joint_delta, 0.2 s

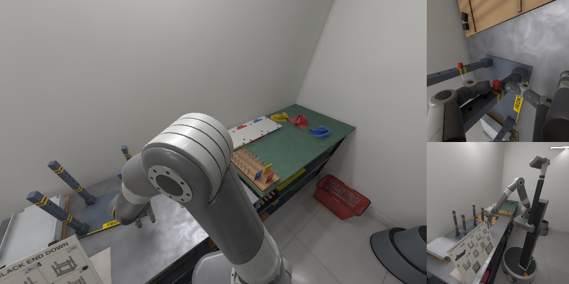R joints -49 21 7 125 99 -31 134, 476 397 143, 62 17 -76, -76 -10 -64, 27, tips 0 -26 157, 30 124 158, 0 24 160, -30 124 158. Torso joints 786. Base. Camera 23 138 806, 75 -17 -64, -22 -97 0

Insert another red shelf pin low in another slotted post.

R505493496511483507508501t500500500i500501499m500500500r500501499 B500500500
